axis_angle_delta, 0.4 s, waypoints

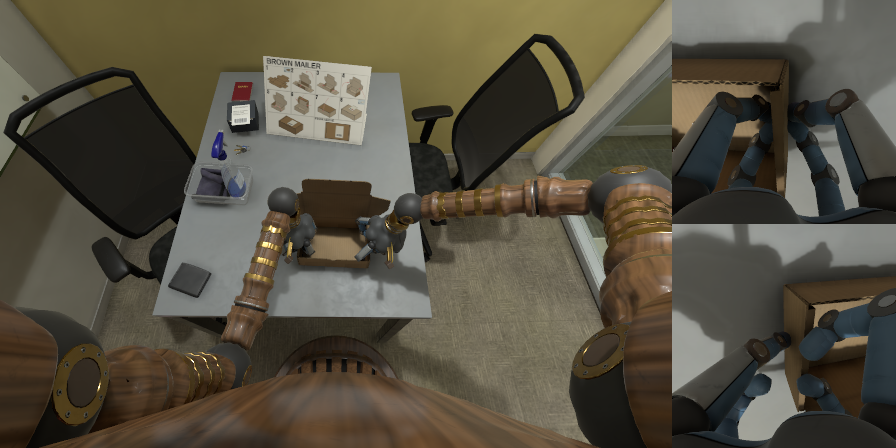R 514 -115 41, 1 25 -97, 74 65 18, 15, tips 0 0 179, 34 0 132, 0 35 132, -34 0 133. L 525 130 31, 0 -6 -100, -68 73 -5, 10, tips 0 15 172, 15 -2 170, 3 -14 170, -12 4 171. Base. Head 1 62. Camera 99 -1 1005, 47 1 -89, 2 -100 0

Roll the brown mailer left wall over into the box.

right position: -0.1 0.1 -0.6; rotation: -0.85 0.52 -0.04 0.7; gripper: 1.6; thumb: 0.0 0.1 -0.1; index: 0.1 -0.1 0.3; middle: -0.1 0.1 0.3; ring: 0.1 0.0 0.0
left position: 0.0 0.0 -0.1; rotation: 1.00 -0.02 0.00 7.6; gripper: 0.0; thumb: 0.0 -1.9 -1.4; index: -1.3 1.7 -0.9; middle: -1.3 1.3 -0.8; ring: 2.9 -1.0 -2.4
base: 0.0 0.0 0.0
head: 0.1 0.0
